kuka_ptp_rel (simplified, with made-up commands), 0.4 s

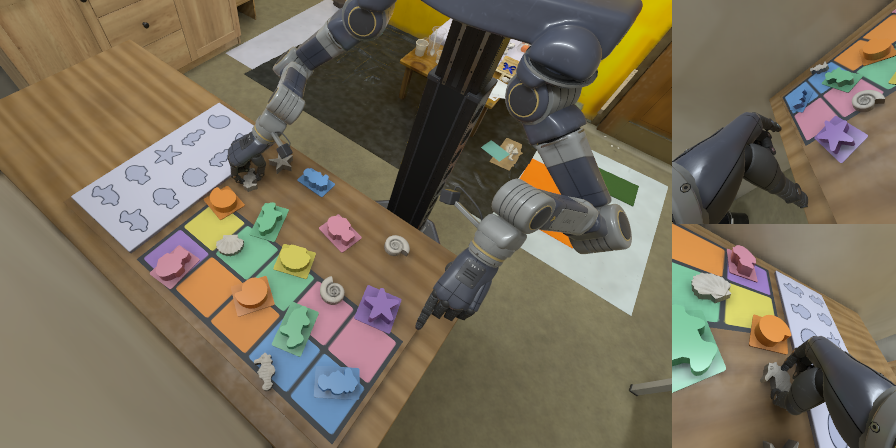R joints 70 43 -90 115 10 -93 64, 451 -279 28, 0 0 -100, 83 -56 0, 16, tips 15 25 124, 15 67 125, 6 44 71, -10 40 63, -21 40 57. L joints 69 59 -70 115 46 -85 30, 480 275 139, 3 -2 -100, -100 -1 -3, 72, tips 15 12 123, 15 -106 124, 6 -43 74, -10 -40 66, -21 -39 60. Torso joints 592. Base. Camera 812 249 783, -45 -30 -84, -63 78 6

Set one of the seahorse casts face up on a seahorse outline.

R: PTP_REL {A1 -1.96, A2 1.23, A3 3.00, A4 1.01, A5 1.72, A6 -2.52, A7 -0.44}
R: GRIP(0.6)
R: SET_middle({middle_x 0.1, middle_y 0.1, middle_z -2.9})
R: SET_ring({ring_x 0.1, ring_y -0.1, ring_z -2.4})
R: SET_little({little_x -0.5, little_y 0.1, little_z -2.1})
L: PTP_REL {A1 -4.49, A2 0.13, A3 -0.36, A4 -2.04, A5 -1.28, A6 0.81, A7 0.99}
L: GRIP(51.3)
L: SET_thumb({thumb_x 0.1, thumb_y -12.2, thumb_z 2.6})
L: SET_index({index_x 0.1, index_y 12.8, index_z 2.5})
L: SET_middle({middle_x 0.3, middle_y -0.2, middle_z -1.2})
L: SET_little({little_x -0.2, little_y -1.0, little_z -0.9})
